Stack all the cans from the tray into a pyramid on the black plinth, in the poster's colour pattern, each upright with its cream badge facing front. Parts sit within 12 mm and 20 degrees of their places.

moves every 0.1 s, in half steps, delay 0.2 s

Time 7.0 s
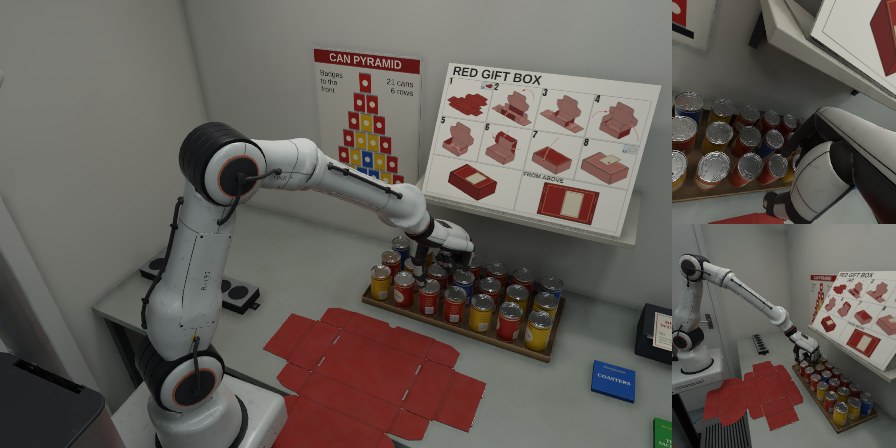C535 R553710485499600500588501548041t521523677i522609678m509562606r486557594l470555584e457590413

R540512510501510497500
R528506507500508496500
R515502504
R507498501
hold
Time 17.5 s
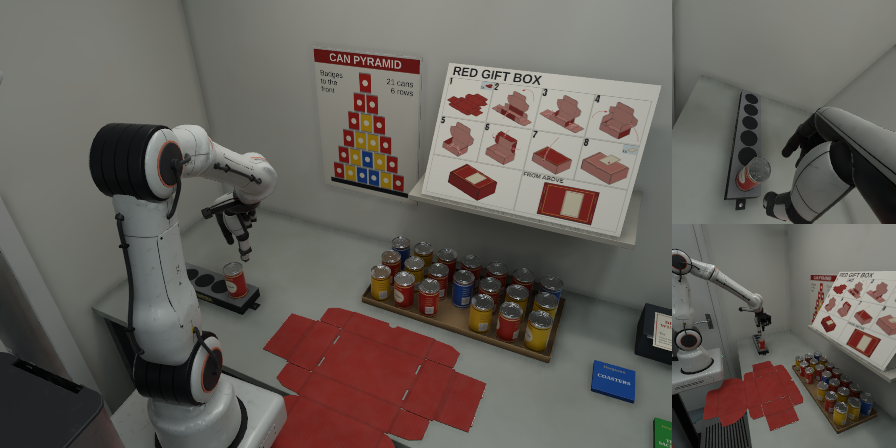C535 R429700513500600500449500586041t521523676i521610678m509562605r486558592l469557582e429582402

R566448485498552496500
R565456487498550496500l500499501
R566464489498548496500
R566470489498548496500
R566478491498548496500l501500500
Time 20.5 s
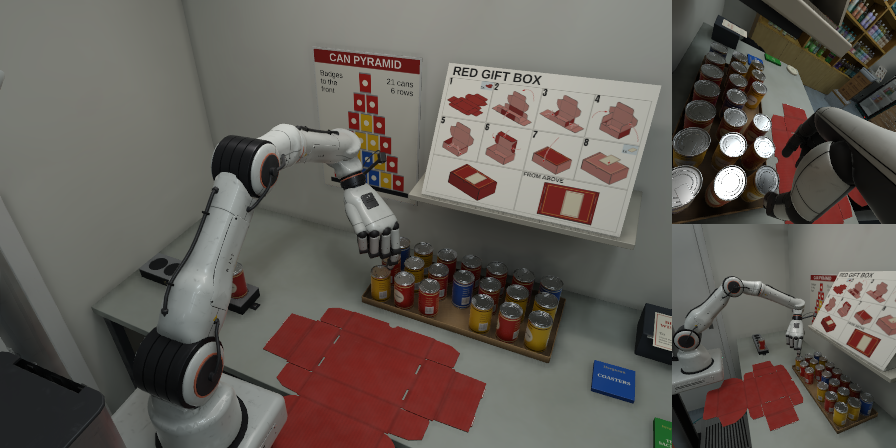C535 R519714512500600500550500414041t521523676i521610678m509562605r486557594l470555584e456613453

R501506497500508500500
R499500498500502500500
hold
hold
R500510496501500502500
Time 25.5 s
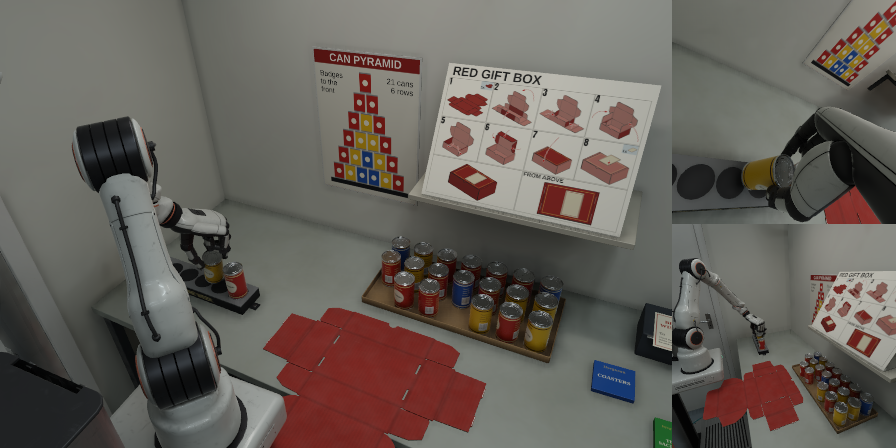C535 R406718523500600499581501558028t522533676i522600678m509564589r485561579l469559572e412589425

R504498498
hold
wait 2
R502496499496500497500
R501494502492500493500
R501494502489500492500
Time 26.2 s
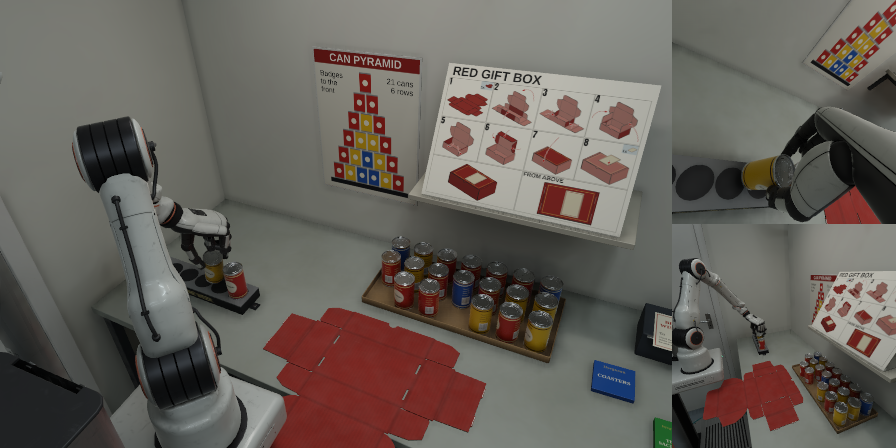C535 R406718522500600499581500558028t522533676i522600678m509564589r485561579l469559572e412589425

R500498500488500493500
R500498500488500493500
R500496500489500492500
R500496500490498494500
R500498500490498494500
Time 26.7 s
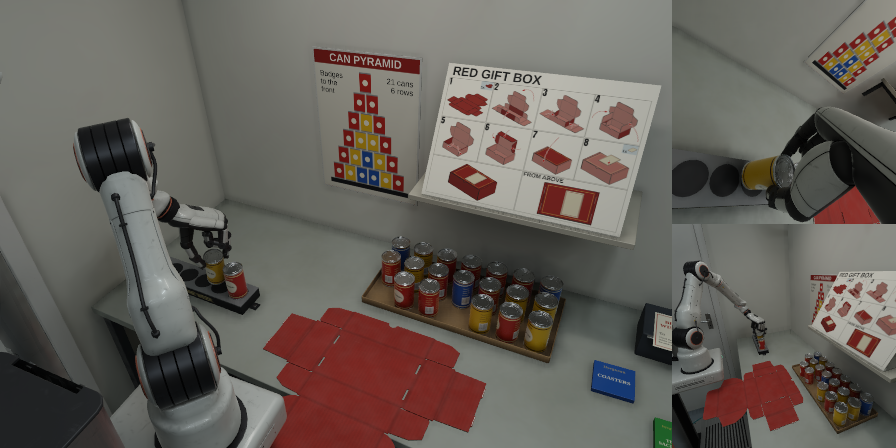C535 R406717523508599488581501558028t522533676i522600678m509564589r485561579l469559572e410591429

R500498500489500492500
R498498501488500493500
R500498500488500493500
R500498500490500494500
R500500500494500496500
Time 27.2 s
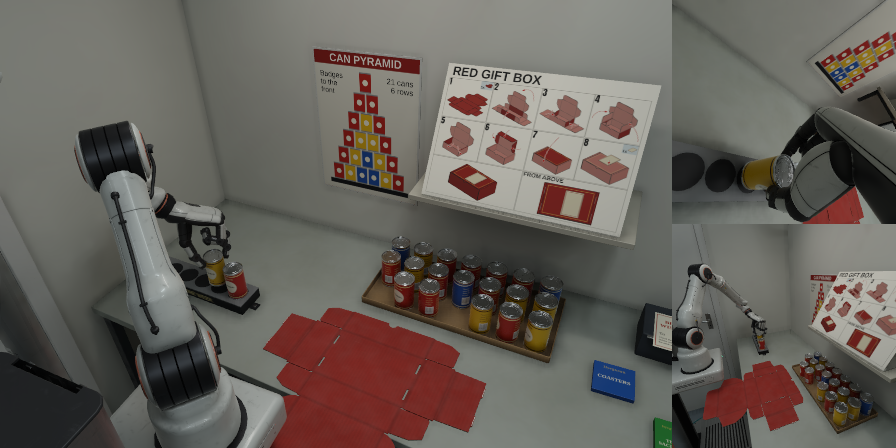C535 R406717523515596478581501559028t522533676i522600678m509564589r485561579l469559572e407595434

R502500499
hold
R501498497502500499500
hold
hold
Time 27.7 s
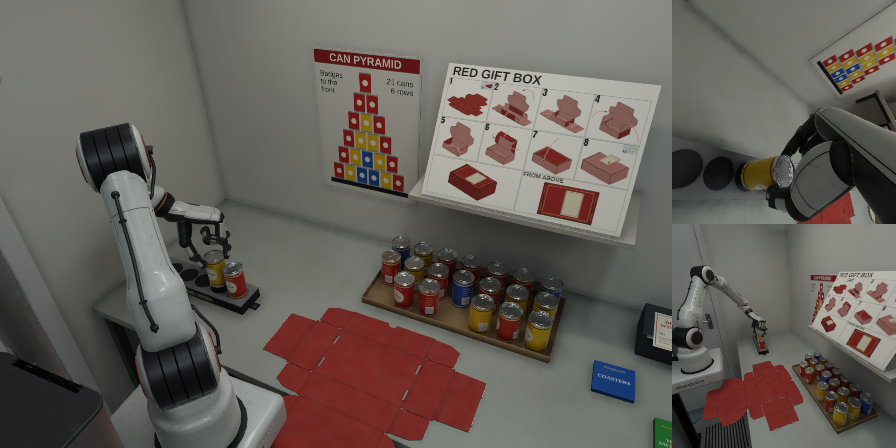C535 R407718523517595474581501559028t522533676i522600678m509564589r485561579l469559572e406597437

hold
R502506499498500501500
R502514499496500500500
R501518497
R501516497
R501512497
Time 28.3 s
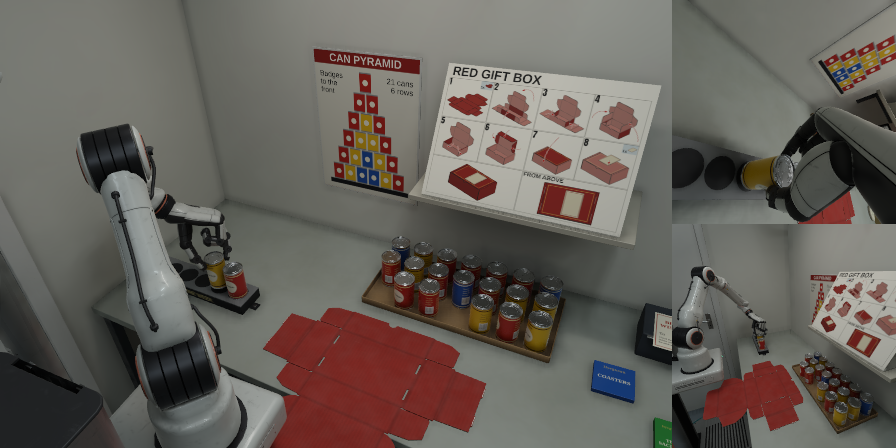C535 R407719523517595473581502559028t522533676i522600678m509564589r485561579l469559572e405598439

R501506497
Rt501531491
R501498497
hold
hold
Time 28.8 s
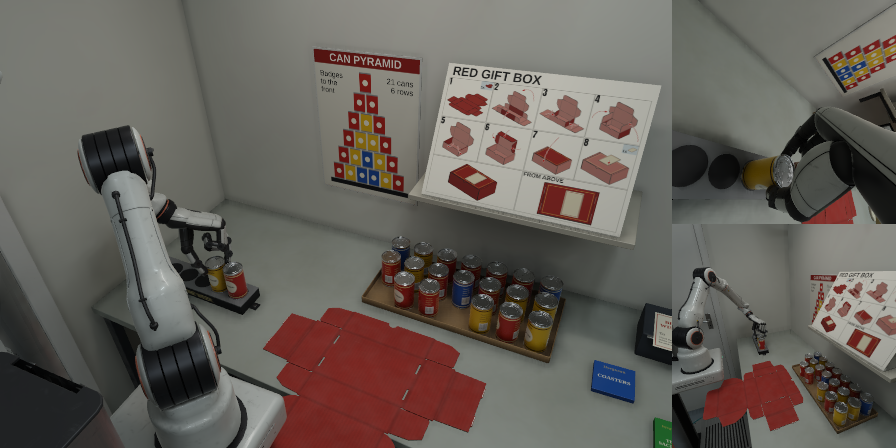C535 R407723523518595473581502559027t521533676i522600678m509564589r485561579l469559572e404599440

R501498497t501516497i502484497
R501500497t501500500i500499500
Rt500499500i500501500
Rt500499500i500501500
Rt500499500i500502500
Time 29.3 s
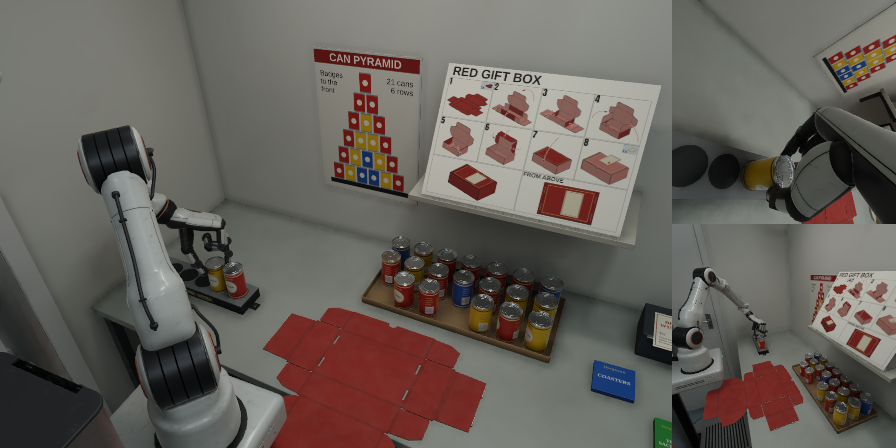C535 R407723523518595473581502559030t520532676i521602678m509564589r485561579l469559572e404599440

R502496499t500498500i500502500
R502482499t501492500i500508500m500499506r500498505l501498505
R503466496503500501500i500506500m500498510l500498505
R506452495506502504500t501495500m500498511r501496506l501498508
R515446491509502505500m500500508r500498507l501499506
R542444482509502505500m500500506r500499506l500500504
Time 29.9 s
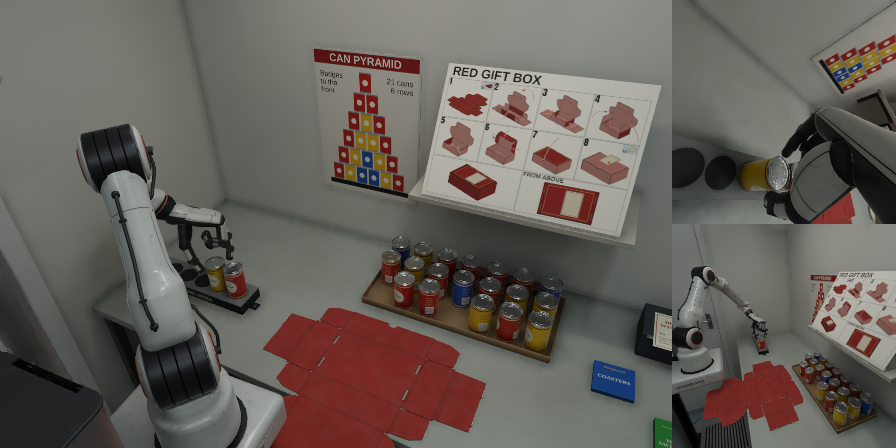C535 R407718523517595474581501558041t521524676i521610678m509562597r486559584l469557576e405598438

R574448469509504505500r500501505l500500502
R601454461512504506500r500500503l501500502
R614460455512504506500r500500503l501500502
R620466454511504504500l501500502
R623472455510504502500m500500501l500499501
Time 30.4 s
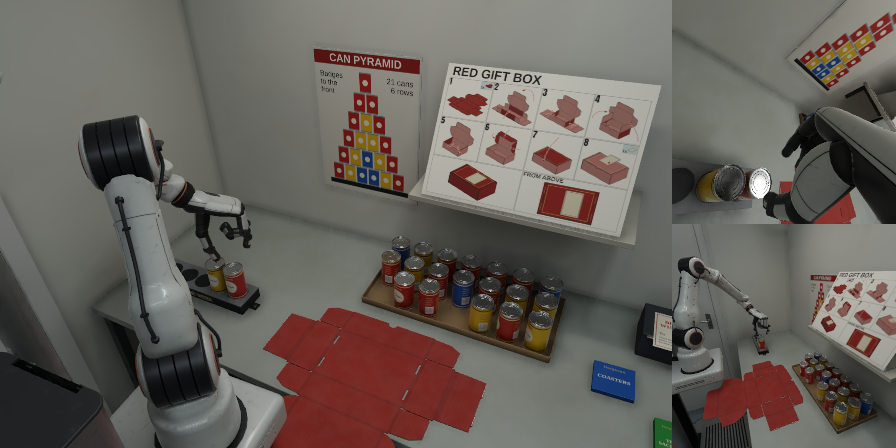C535 R421706517512598482583500557041t522523676i521610678m509561605r486557592l469556582e416587423

R625476455510502502500
R624480457510502502500
R626484458510504502500
R627486460509504500500
R623490462511504499500
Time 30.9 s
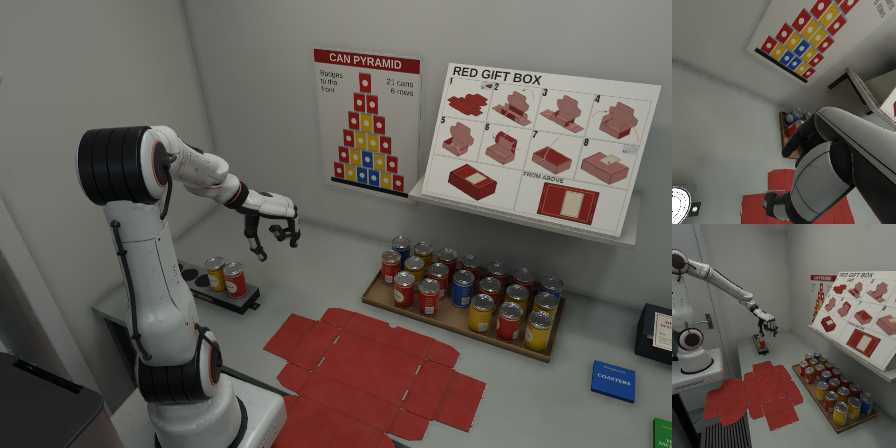C535 R458699505506600492584499554041t522523676i521610678m509561606r486557594l469555584e426582401

R622492463511502499500
R622496463509502500500
R622498464509504500500
R622502467511504499500
R624506468512504501500
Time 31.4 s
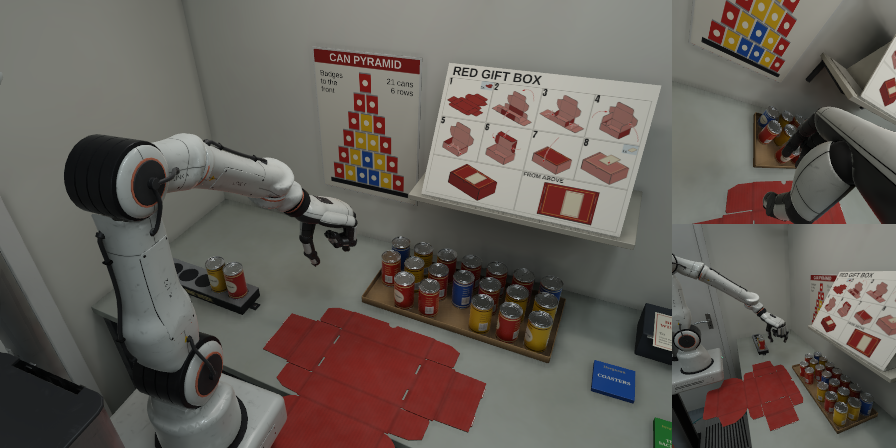C535 R491697496502600501585497553041t522523676i521610678m509561606r486557594l469555584e427581393

R622508469510504502500
R614510470509504500500
R599510475508502498500
R583508479508502498500
R569506483506502499500
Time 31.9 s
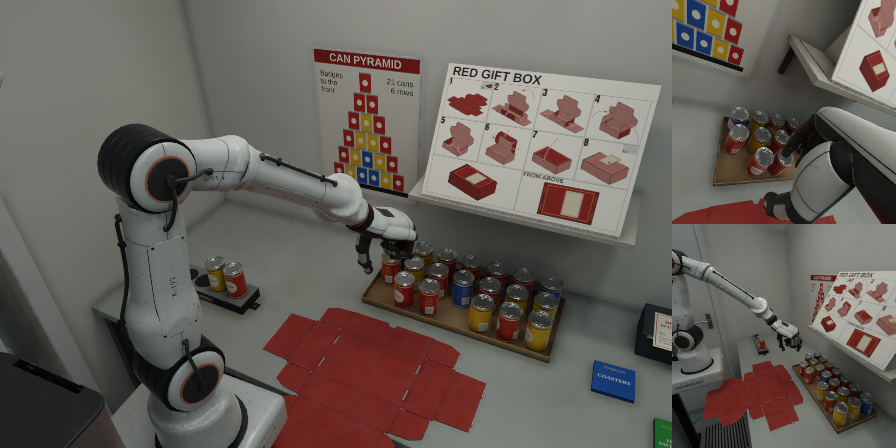C535 R522700488499600510586496550041t521523676i521610678m509561606r486557594l469555584e434582399

R563506484505502497500
R557508484505502497500
R555510485506502499500
R558510486507502501500
R562514486507502501500
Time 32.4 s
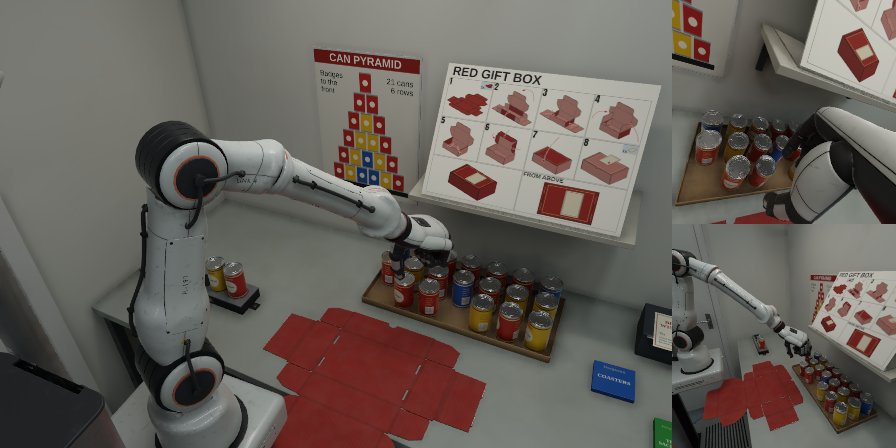C535 R539702485499599515587494549041t522523676i521610678m509561606r486557594l469555584e444584404

R567516486507502501500
R567518486509502500500
R554520488510502502500
R538524491510502502500
R520528495509504500500
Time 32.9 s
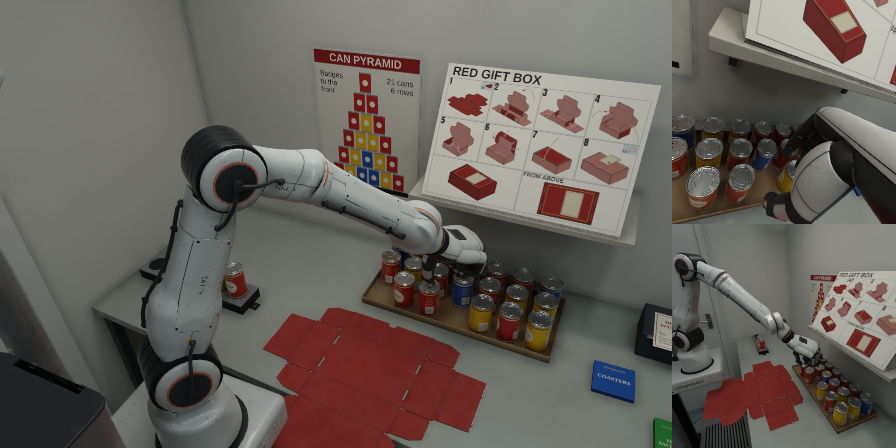C535 R557707481496598522588493548041t521523676i521610678m509561606r486557594l469555584e457588407

R505534497509502500500
R498534501
R503528505502502499500
R512520525
R526514550
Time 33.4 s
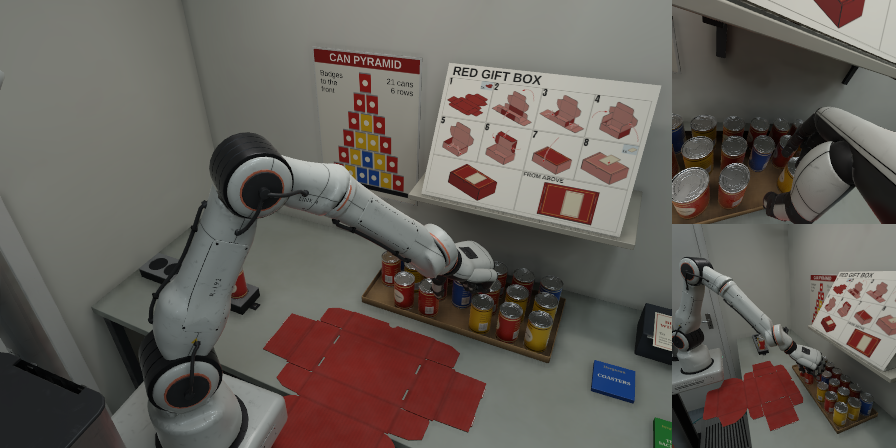C535 R561716481495596528588491546041t522523676i521610678m509561606r486557594l469555584e465592409

R537510569
R542508580
R535502565
R521498541
R509492520
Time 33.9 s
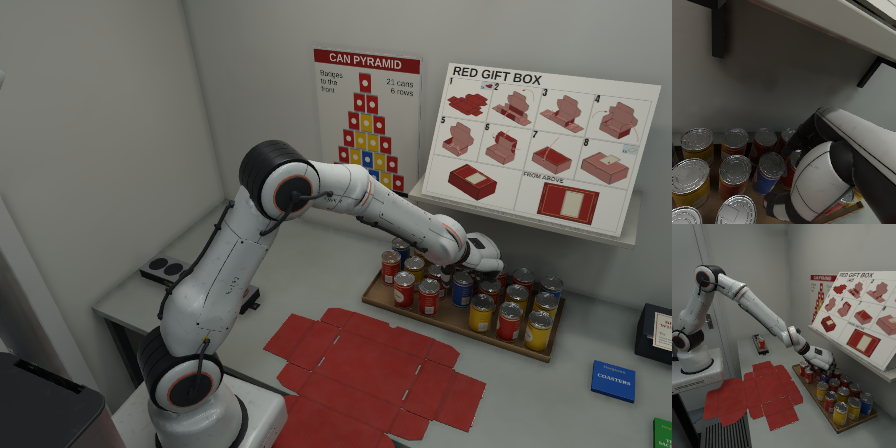C535 R570720496494596527588492546041t522523676i521610678m509562606r486557594l469555584e474600417

hold
hold
R500496500
hold
hold
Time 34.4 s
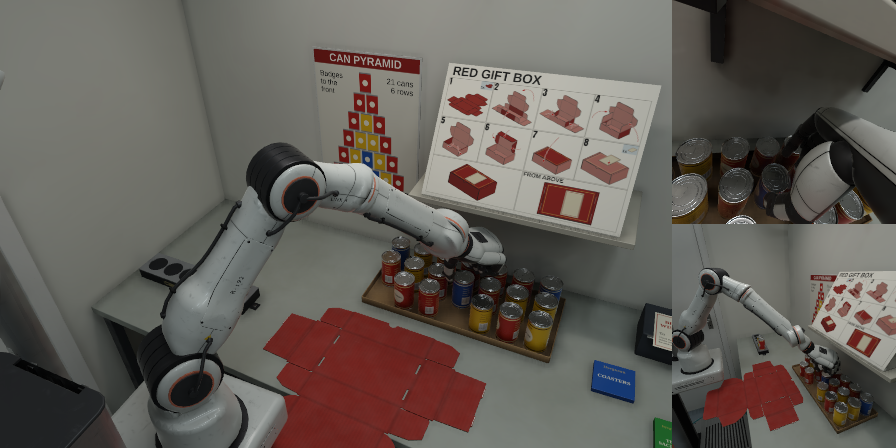C535 R572720500495596528589491546041t522523676i521610678m509561606r486557594l469555584e476603420

R500506500502498499500
R501518502501496497500
R500528500
R499528498t500502500i500499500
R499528498t500508500i500493500
R499528498t500512500i500488500
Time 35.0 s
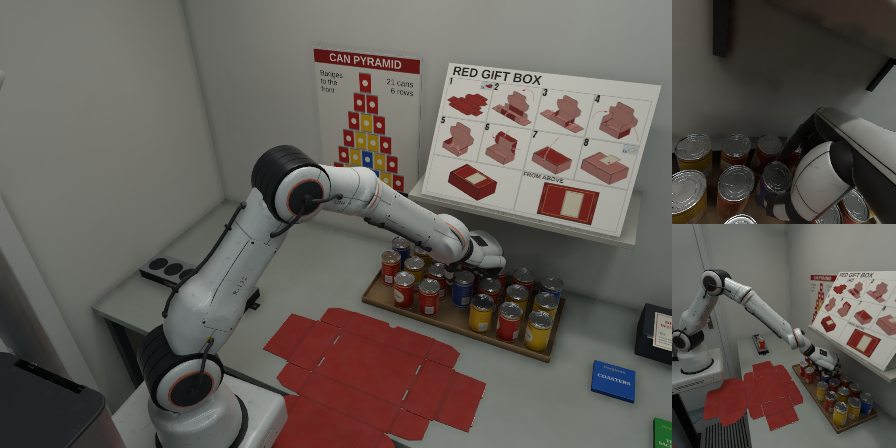C535 R572724501496596528588490547041t522523676i521610678m509561606r486557594l469555584e478605421

R498518501t500503500i500498500
Rt500511498i501490498m500500497r500500497l501500498
R497498499t502522495i503480495m500499495r500500496l501501496
Rt503531492i504470492r500500496
Rm500500495r500500496l501501496
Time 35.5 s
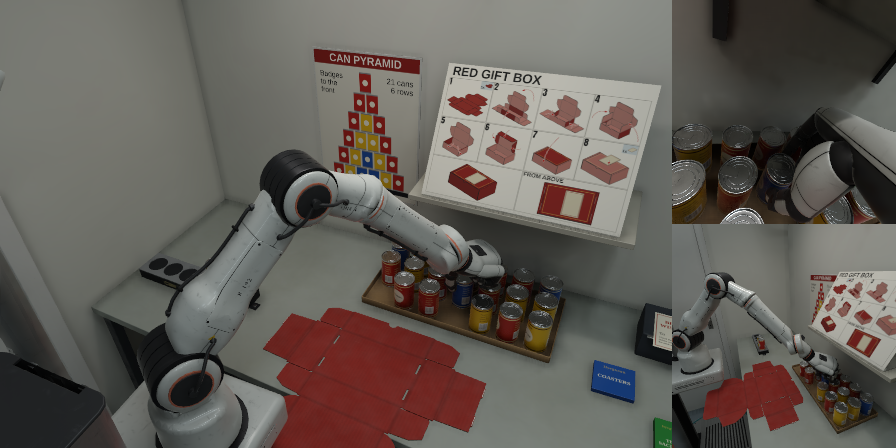C535 R572730501496596528588490547030t521531676i522602678m509562605r486557593l469555584e480607423

Rt502531492i503470492m500500495r500500496l501501497
Rr500501496l501501497
Rt503531492m500500496r500501496l500501497
Rm500500496r500501496l500501497
hold
